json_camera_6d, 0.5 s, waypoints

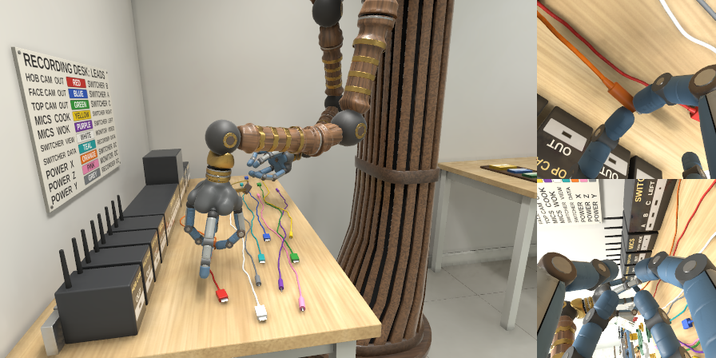R -51 -39 1204, -76 33 -56, 56 77 -30, 31, tips 0 -25 179, 25 0 179, 0 25 179, -25 0 179. L -149 174 811, -15 96 24, 99 13 11, 6, tips 0 23 163, 117 0 176, 0 -3 163, -116 0 177. Base. Camera 436, -3 -97 -25
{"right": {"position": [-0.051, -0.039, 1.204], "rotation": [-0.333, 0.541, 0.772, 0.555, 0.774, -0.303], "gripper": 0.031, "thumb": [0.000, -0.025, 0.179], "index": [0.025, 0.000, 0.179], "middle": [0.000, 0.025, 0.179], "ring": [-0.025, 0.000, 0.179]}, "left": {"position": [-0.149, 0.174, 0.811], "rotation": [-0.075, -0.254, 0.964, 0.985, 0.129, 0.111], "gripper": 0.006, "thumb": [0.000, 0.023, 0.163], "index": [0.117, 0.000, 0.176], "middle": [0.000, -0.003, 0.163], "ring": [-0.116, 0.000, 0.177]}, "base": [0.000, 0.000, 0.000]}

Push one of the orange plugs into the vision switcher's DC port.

{"right": {"position": [-0.052, -0.038, 1.204], "rotation": [-0.332, 0.541, 0.773, 0.556, 0.774, -0.303], "gripper": 0.030, "thumb": [0.000, -0.025, 0.179], "index": [0.025, 0.000, 0.179], "middle": [0.000, 0.025, 0.179], "ring": [-0.025, 0.000, 0.179]}, "left": {"position": [-0.144, 0.126, 0.874], "rotation": [0.197, -0.289, 0.937, 0.898, 0.437, -0.054], "gripper": 0.000, "thumb": [0.000, 0.016, 0.158], "index": [0.116, 0.000, 0.177], "middle": [0.000, 0.006, 0.156], "ring": [-0.116, 0.000, 0.177]}, "base": [0.000, 0.000, 0.000]}
